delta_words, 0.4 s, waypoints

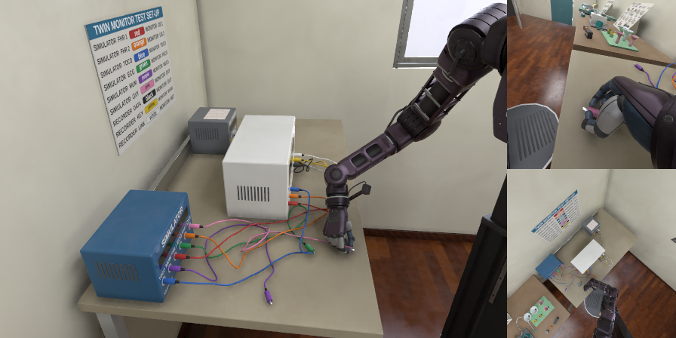R 232 662 704, 37 90 -23, -54 0 -84, 3, tips 15 28 91, 15 49 92, 5 37 54, -8 35 48, -18 34 44. Base. Camera 666, -2 49 87, 100 4 0

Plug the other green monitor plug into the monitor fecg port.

R right 3 down 1 near 1 tipaway 0 close 3t501507497i501494497m500500499r500501499l500500499
